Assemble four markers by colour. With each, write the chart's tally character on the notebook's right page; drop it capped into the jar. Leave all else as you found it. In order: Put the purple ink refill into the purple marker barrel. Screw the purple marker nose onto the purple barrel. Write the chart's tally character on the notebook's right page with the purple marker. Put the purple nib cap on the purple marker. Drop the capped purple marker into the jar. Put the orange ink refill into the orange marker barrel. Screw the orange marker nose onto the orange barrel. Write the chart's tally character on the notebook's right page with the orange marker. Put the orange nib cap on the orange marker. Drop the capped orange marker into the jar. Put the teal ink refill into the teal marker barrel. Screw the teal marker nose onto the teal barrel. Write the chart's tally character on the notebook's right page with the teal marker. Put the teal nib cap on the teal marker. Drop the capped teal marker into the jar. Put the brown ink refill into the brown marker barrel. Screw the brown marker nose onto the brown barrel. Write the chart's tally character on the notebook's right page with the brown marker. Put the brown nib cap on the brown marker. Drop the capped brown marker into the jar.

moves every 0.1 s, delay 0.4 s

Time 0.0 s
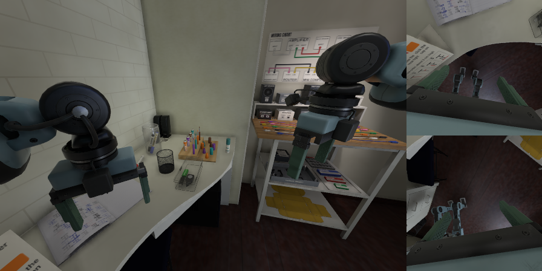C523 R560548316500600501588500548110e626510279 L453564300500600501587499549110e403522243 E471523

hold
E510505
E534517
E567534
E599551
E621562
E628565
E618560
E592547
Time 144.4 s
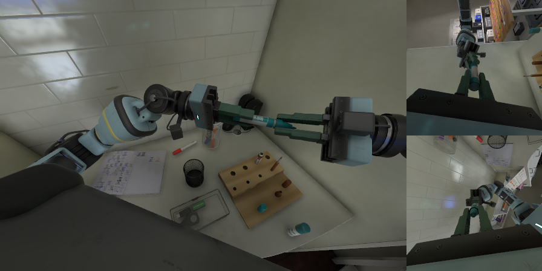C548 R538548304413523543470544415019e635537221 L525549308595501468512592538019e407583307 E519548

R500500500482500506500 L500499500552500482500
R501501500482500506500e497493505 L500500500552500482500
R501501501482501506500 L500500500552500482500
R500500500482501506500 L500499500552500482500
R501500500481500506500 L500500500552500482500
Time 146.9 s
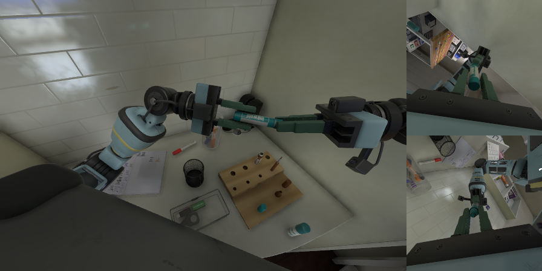C548 R538548304406525524469470410019e632532227 L526548308595500469517417554029e419597301 E519548

R500500500518500494500 L500500500448500517500
R500500499518500494500e502500494 L500500500448500517500
R501500500518500494500 L500500500448500517500
R500500500518500494500 L500500499447500517500
R500500500518500494500 L500500500447500517500
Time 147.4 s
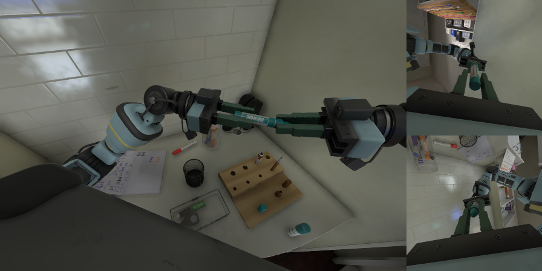C548 R538548304410526534467510406019e634534223 L526548308595500469530518594029e413592304 E519548

R500500500519500494500 L500500500448501517500
R500500500519500494500 L500500500448501518500
R500500500518500494500 L500500500448500518500
R500500500518500494500 L500500500448500517500e488479506
R499500499518500494500 L500500500448500517500
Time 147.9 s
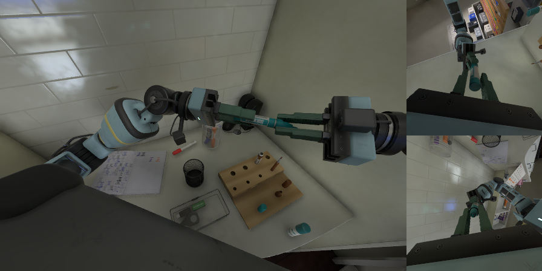C548 R538548304412524542470542414019e634535221 L526548307595499469514590541029e409586306 E519548

R500500500518500494500 L500500500448500518500
R500500500518500494500 L500501500448500518500
R500499500519500495500 L500500500448500517500
R500500500519500494500 L500500500447500517500
R500500500518500494500 L500500500448500517500
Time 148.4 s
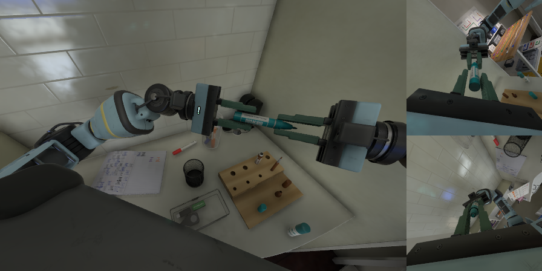C548 R538549304415517550478575437019e635540218 L526548308595500469480577439029e402573310 E519548

R500500500518500494500 L500500500448501517500
R500500500518500494500 L499500500448501517500
R500500500518500494500 L500500500448500517500
R500500500517500495500 L500500499452500516500
R500500500511500497500 L500500500470500510500
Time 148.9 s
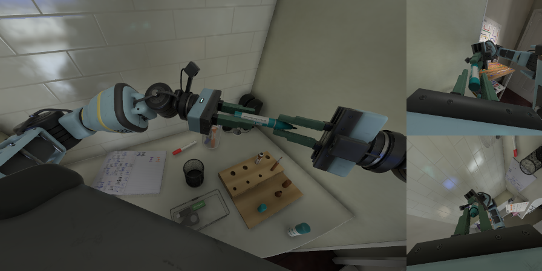C548 R538548304417510555487592464019e636546217 L526548308595499469470493405029e399565312 E519548

hold
L500500500499500501500
L500500500500500500471
hold
hold
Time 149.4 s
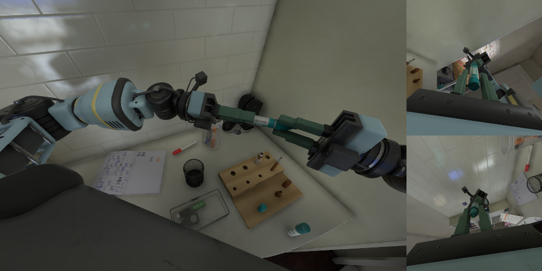C548 R538548304417502556496599490019e635555216 L526548308595499470480423439029e398556313 E519548

hold
R500500500499500500500 L500500500504501499500
R500500500492500503500 L500500499522500493500
R500500500485500505500e502482501 L500500499542500486500
R500500500482500506500 L500500500551500483500
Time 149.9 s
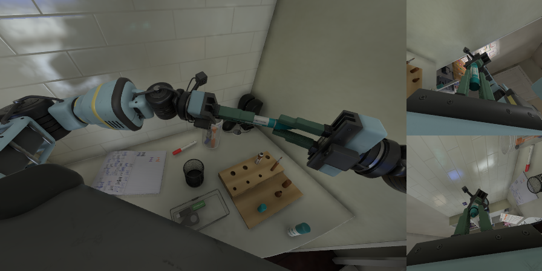C548 R538548304417502556496599490019e635555216 L526548308595499470480423439019e398556313 E519548

R500500500481500506500 L500500500552500483500
R500501500481500506500 L501501500552500483500
R500500500482500506500 L501500500552499483500
R500500500482500506500 L500500500552499483500
R500500500482500506500 L500500500553499483500
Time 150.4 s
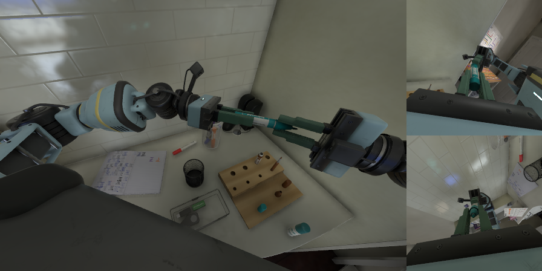C548 R538549304417509555487593465019e636547217 L526548308595499469469488406019e399563312 E519548

R500500500481501506500e499485503 L501500501553500483500
R500500500481501506500 L501500501552500483500
R500500500482500506500 L500500501551499482500
R500500500482500506500 L500500500552499482500
R500500500482500506500 L500499501552499482500
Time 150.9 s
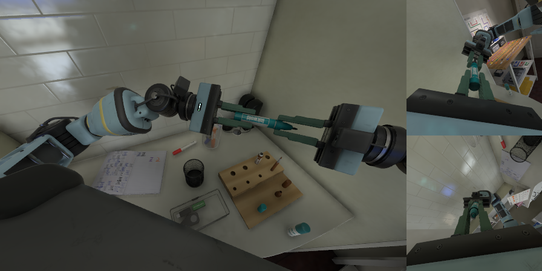C548 R538549304415517550478576439019e636542218 L526549307595500469479574436019e401571311 E519548

R500500500482500507500e498490504 L501499501552499482500
R500500500481501507500 L500500501552499482500
R500500500481501506500 L500500500552500482500
R500500500482500506500 L500500500552500482500
R501500501482500506500 L501499500552499482500
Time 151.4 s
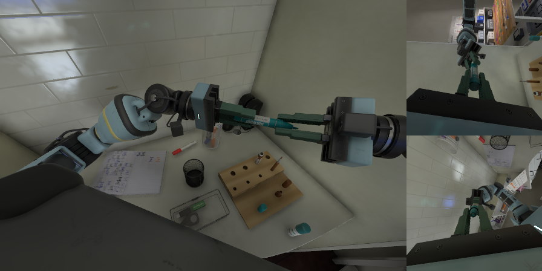C548 R538548304413523543471547417019e635537220 L526548307595500469509596528019e406581308 E519548

R500500500482500506500 L501500500553500482500
R500500500482501506500 L500499500553500482500
R500500500482501506500 L500500500552500482500
R500500501482500506500 L500499500552500482500
R500500501482500506500 L500500500552500482500
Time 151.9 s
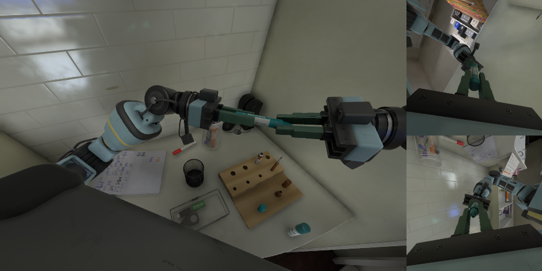C548 R538548304409526534467508406019e633533223 L526548307595501469530512594019e413591304 E519548

R501500500482500506500 L500500500552500483500
R501500500482501506500 L500500499552500483500
R500500500482501506500 L500500499552500483500
R500500501481500506500 L500500499552501483500
R501500501483500506500e496496506 L500499500553501483500
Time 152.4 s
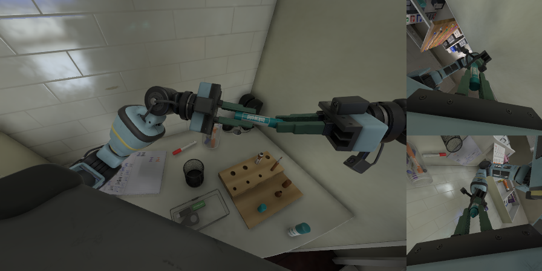C548 R538548304407526526468475408019e633532226 L526548307595500470521427565019e417596302 E519548

R501500501490501504500 L500500499552501483500
L500500499547501484500
R500500500499500500500 L500499499530500490500
hold
hold
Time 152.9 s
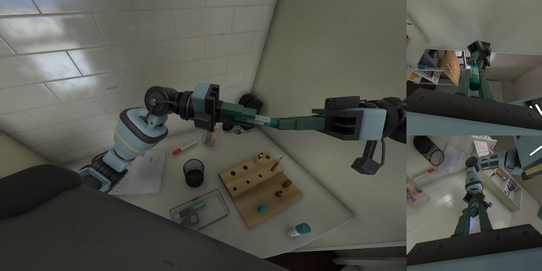C548 R538548304404521518473444422019e631530228 L526548307595500470492404473019e422599299 E519548

L500500500501501499500
hold
L500499499
R500500500499500500510
hold
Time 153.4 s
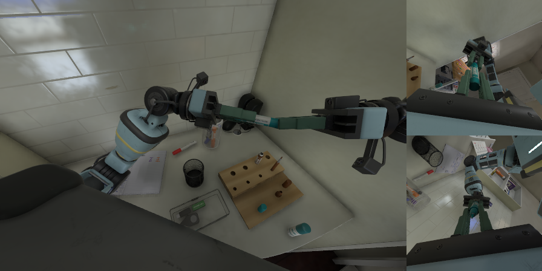C548 R538548304404521518473443422020e631530229 L526548307595500470482421442019e424601299 E519548

L500500500
hold
R502500499 L498500501
R511500496 L490500504
R520500493501499500500 L481501507500499502500
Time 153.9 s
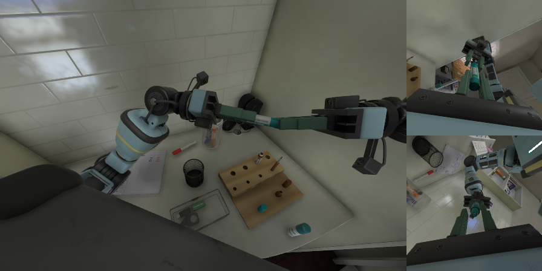C548 R538548304404521518473442423030e631530229 L526548307595499469481421441019e424601299 E519548

R522504491504496499500 L476504511499497507500
R518508490506493497500 L475506515498495512500
R512512491509490496500 L476507517498494515500
R506514492511488495500 L478508518498493516500
R502516494511487495500 L479509517498492517500
R500516494512487495500 L479508516498492517500
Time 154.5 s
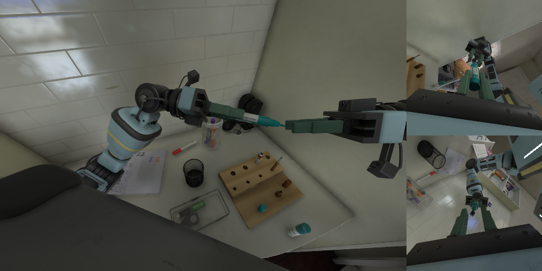C548 R545549301404522516475445421030e633532224 L519549310596504471486420442019e417599299 E519548

R500516494512487495500 L479508517497493517500
R500516494512487494500e495498512 L479508517497493517500
R500517495512487494500 L478509516498493517500
R500516495512487495500 L477510515498493517500
R500518495512487495500 L476512514498493517500
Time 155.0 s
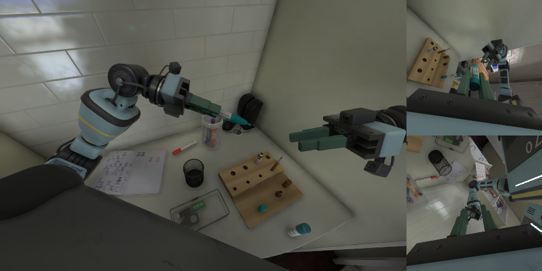C548 R548556297404529500489463408030e632535227 L507553319593532484518418445019e404587303 E519548

R500517495512487494500 L475512513498493517500
R500516494512487494500 L474514512498493516500
R501516495512487495500 L473516512498493516500
R501517495512487495500 L472519510498493516500
R501517495512486494500 L470520508498493516500
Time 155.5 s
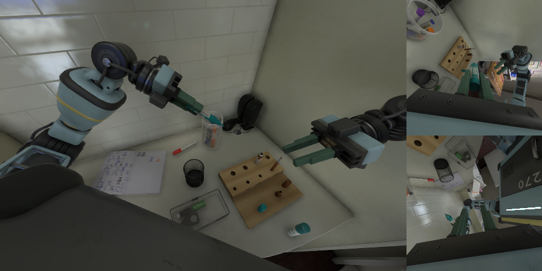C548 R548566294410541485510486402030e630536233 L495559328580559493550427454019e397575307 E519548

R501517495512486494500e495496509 L468523506498493516500
R501517496512487495500 L467525505498493515500
R501517496512487495500 L466529503498494515500
R501516496512487494500 L464532501498494515500
R501517496512487494500 L462537499498494515500
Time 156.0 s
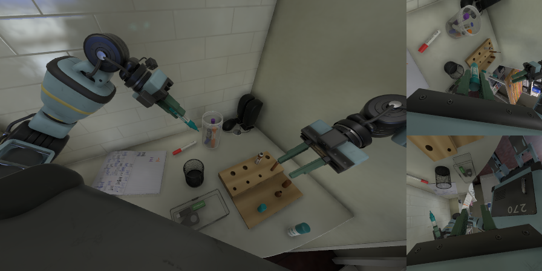C548 R549576291420555474534506406030e628537238 L479568334560580500575444465019e390568306 E519548

R501517496512487495500 L461539498498494514500
R501517497512487495500 L460540497498494514500
R502516497512487494500 L460539497498494514500
R502516497512487494500 L461539497498494514500
R501516497512487495500e497497504 L464538497498495513500
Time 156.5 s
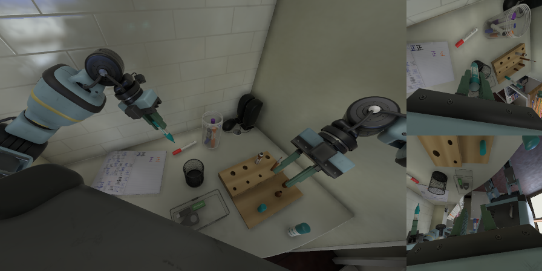C548 R549586289436570470560522423030e626537241 L458587335532595502593469478019e378566297 E519548

R501517497512487495500 L473533497499496511500
R502517498512487494500 L483527498499496508500
R502517498512487495500 L493520499499497505500
R501516498512487495500 L499513500500499503500
R501516497512487494500 L500506500
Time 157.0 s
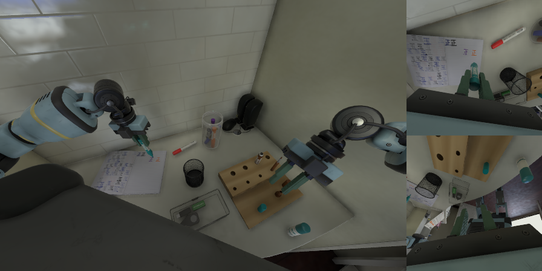C548 R550594287449582472578529444030e625537243 L439607334509600501599491489019e371564290 E519548

R501516498512487494500
R501515498512487495500
R501516498512487495500e499498501
R502516499512487495500
R501515499512487495500
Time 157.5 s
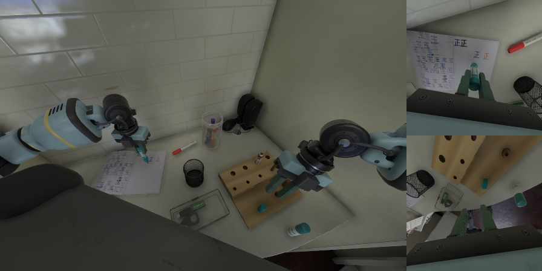C548 R551604286466593483592529475030e624537244 L434616333500600500600500493019e371566289 E519548

R501515498512487495500
R501515499513487494500
R501515500513487494500
R500515500512487495500
R501515500512487495500
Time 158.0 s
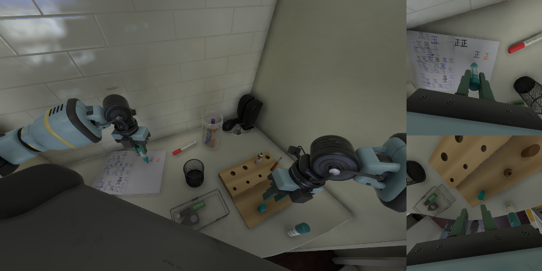C548 R551612286477597496597523502030e624538245 L434617333500600500600500492019e371566289 E519548

R501514501511487495500
R500511502509490496500
R500508501507493497500
R500505500
hold
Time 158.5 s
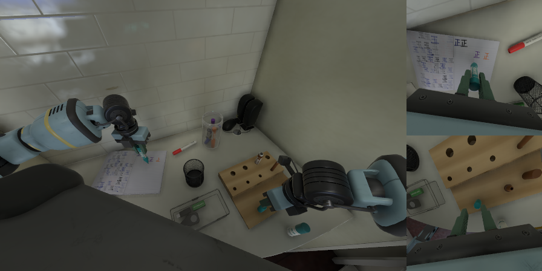C548 R552620285486598514595509531030e624541245 L434616333500600500600500492019e371566289 E519548

R501500500500500500500
hold
R500500500
hold
hold
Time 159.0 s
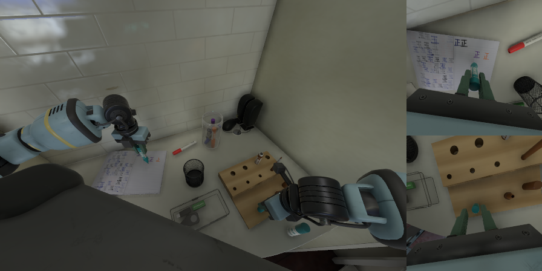C548 R552624286489597523591501542030e624543245 L434616333500600500600500492019e371566289 E519548

hold
L500502501
L500504503
L500505502
L500503501
L501503500
L501503500
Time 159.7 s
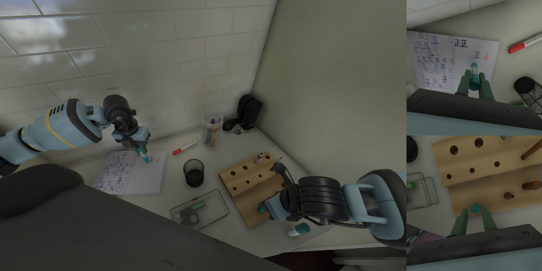C548 R552624286489597523591501542030e624543245 L434617334500600500600500492019e371566289 E519548

L500500500
hold
hold
hold
hold
hold
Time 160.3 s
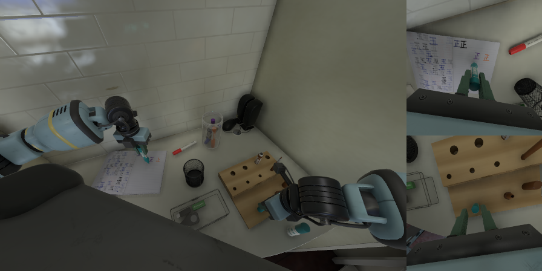C548 R552624286489597523591501542030e624543245 L434618334500600500600500492019e372567289 E519548

hold
L500501500
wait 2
R500502500 L504501500
R500504500 L507501500
R500507500 L508501501
R500509500 L507500501
R500511500 L504499500
R500511500 L501498500
R500511500 L497497500
R500511500 L494499500
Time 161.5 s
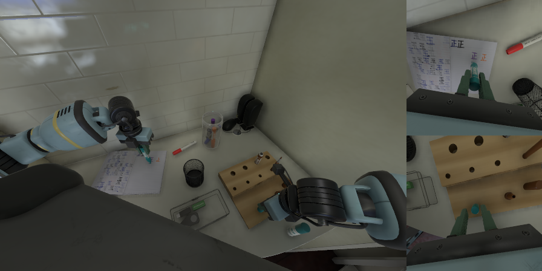C548 R552626286489597523591500542030e624544245 L437618334500600500600500493019e373569290 E519548

R500510500 L496502500
R500509500 L498503499
R500507500 L500502495
R500505500 L500501490
R500503500 L500501488
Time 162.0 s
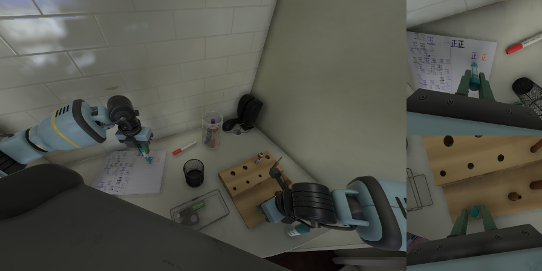C548 R552632286489597523591501542030e623548246 L436618334500600500600500492019e373568290 E519548

R500502500500500500470 L501500489
L500499494
L500498499
L500498506
L500499510
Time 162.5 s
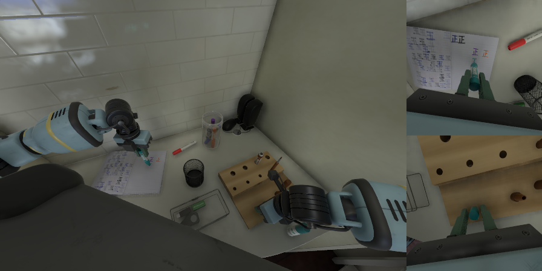C548 R552635286489597523591500542020e623550246 L436618330500600501600500492019e371567288 E519548

L500501507
L500503502
L503503500
L506501500
R500499500 L505499500
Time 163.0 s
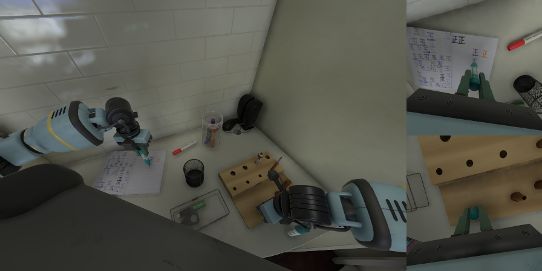C548 R552635286489597523591500542019e623550246 L436618332500600500600500493019e372567289 E519548

R500498500 L501497500
R500496500 L494498500
R500494500 L489499501
R500493500 L492502501
R500492500 L498503500
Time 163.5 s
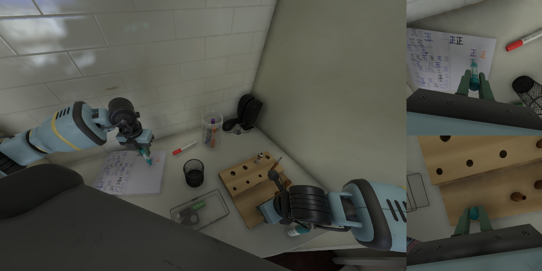C548 R552635286489597523591501542019e623550246 L438618332500600500600500492019e373569290 E519548

R500490500 L500503497
R500489500 L500501494
R500489500 L500501492
R500489500 L500501493
R500490500 L501499496
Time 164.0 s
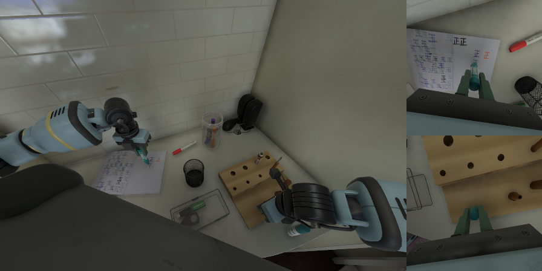C548 R552632286489597523591501542019e623549246 L435618332500600501600500492019e371567288 E519548

R500491500 L500497498499500500500
R500492501e499492501 L498498500
R500494500 L496499500
R500496500 L497502500
R500497500 L500503500
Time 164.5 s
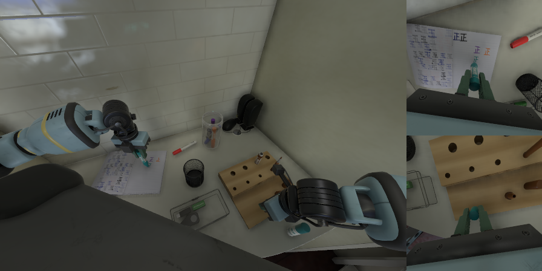C548 R552626286489597523591501542019e624545245 L435618329500600500600500492019e370566287 E519548

L505502501
L509501501
L511501500
L510500500
L507499500
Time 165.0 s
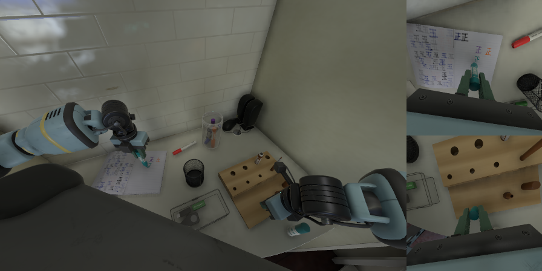C548 R552623286489597523591501542019e624543245 L435619329500600500600500493019e370566287 E519548

L502497500
L500492500
L499487503
L496481515
L493477526
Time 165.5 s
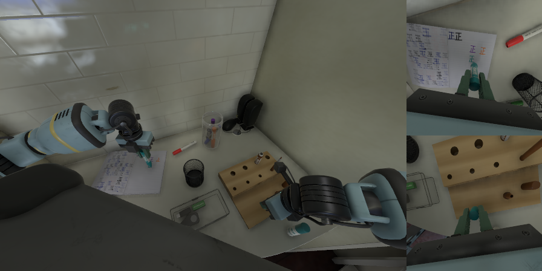C548 R552623286489597523591501542019e624543245 L439618329500600500600500493019e373568289 E519548

L495484520
hold
hold
hold
hold
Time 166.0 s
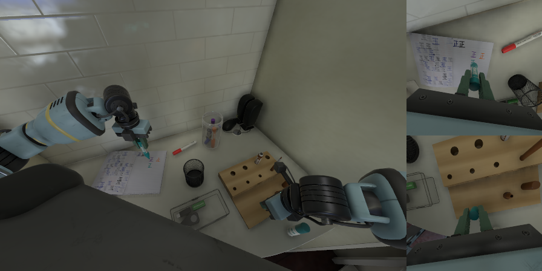C548 R552623286489597523591501542019e624543245 L437609336501600500600499493019e374567292 E519548

hold
R500496500498502502500 L506494498499500497500
R499491501496505505500 L514487496497500492500
R498487502494509508500 L523480493495500487500
R498484502492511510500 L529475491494500484500
R498482503491512510500 L532472490494500483500
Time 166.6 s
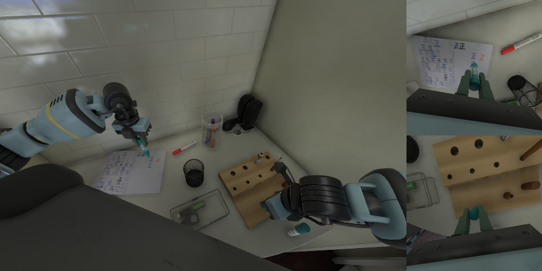C548 R552623286489597523591501542019e624543245 L437609337500600500600500493019e375567292 E519548

R497481503490512510500 L532472490494500482500
R497481503490512511500 L531472491494500482500
R497481502491512511500 L531471491493500482500
R498482503491512511500 L532470490493500482500
R498482503491512511500 L532471490494500482500
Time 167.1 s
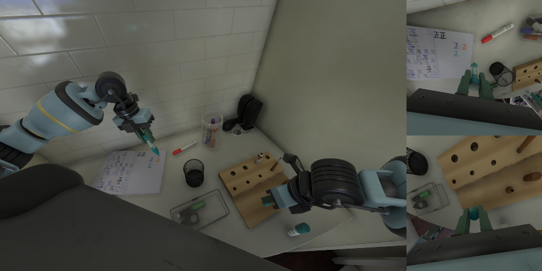C548 R551615287476596513595521523019e627540240 L451596332527596491596472494019e377567295 E519548

R497481503491512511500 L531472490494500482500
R497481503491512510500e503497494 L531473490493500482500
R497481503491512510500e503497494 L532473490493500482500
R497480504491512511500e504499492 L534474490494500482500
R498480504491512511500 L534476490494500483500
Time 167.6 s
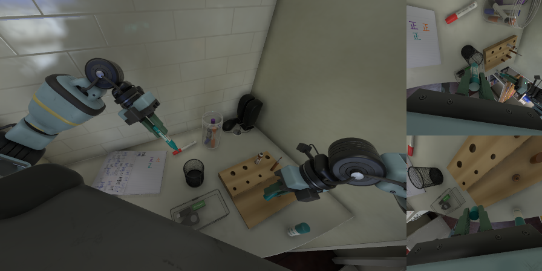C548 R550604288458591504591542495019e629540236 L468580327557580480581442499019e381571297 E519548

R498481504490512511500 L535478489494500483500
R498481504490512511500 L536479489493499482500
R498481505491512510500 L536480489493500482500
R498480505491512510500 L535480489494500482500
R497480504491512511500 L535480489494500482500
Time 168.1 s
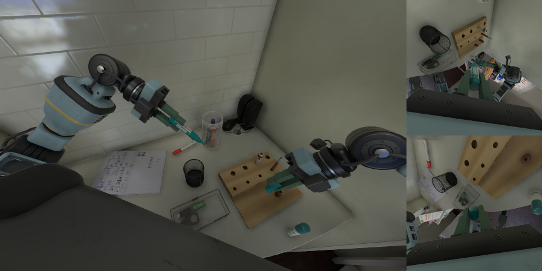C548 R548594290443582501578555470019e631539233 L484567322577557472561421506019e388576300 E519548

R498480505491512511500 L535480489494499482500
R498480505491512511500 L534481490494499483500
R498480505491512511500 L528484492495500486500
R498480505491512510500e503497492 L519489494497500490500
R498480505491512510500e502496493 L510494497498500494500
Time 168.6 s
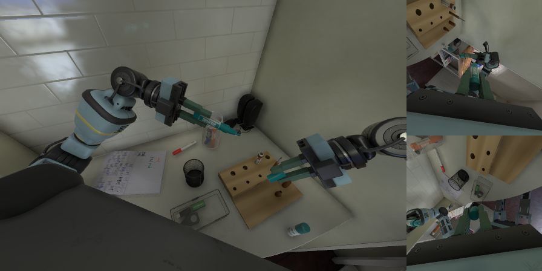C548 R547584292428569502556561444019e632540229 L504556316591525467531407517019e400588301 E519548

R498480505491512511500
R499480506491512511500
R499480506491512511500
R499479505491512511500
R499480505491512511500
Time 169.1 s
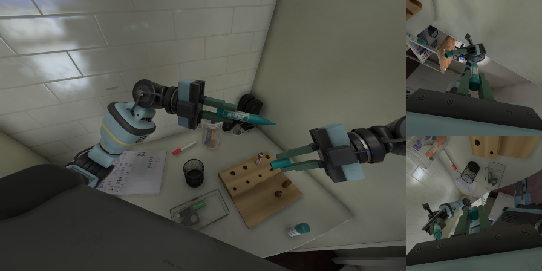C548 R546571296416553511526557422019e634540224 L517549312594500467509404525019e413596300 E519548

R500480506491512510500
R500480506491512510500
R500480507491513511500
R500481506491512511500
R500485505493509508500
